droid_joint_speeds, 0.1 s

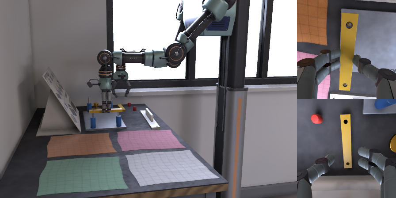R joints 10 3 90 3 -100 -4, 476 -256 86, 0 0 -100, 100 7 0, 42, tips 0 -30 146, 12 29 146, -12 29 147. L joints 35 -8 55 -6 -90 97, 596 168 101, 1 0 -100, 5 -100 0, 18, tips 0 18 146, 12 -17 147, -12 -17 146. Torso joints 856. Base. Camera 685 1587 426, -20 -96 -19, -98 20 1

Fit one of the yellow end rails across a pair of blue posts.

[0.00, 0.00, 0.00, 0.00, 0.00, 0.00, 0.67, 0.000, 0.000, 0.000, 0.000, 0.000, 0.000, 0.000, 0.000, 0.000, 0.03, 0.00, -0.12, 0.00, 0.10, 0.01, 0.98, 0.000, 0.000, 0.000, 0.000, 0.000, 0.000, 0.000, 0.000, 0.000, 0.000, 0.000, 0.000, 0.00]
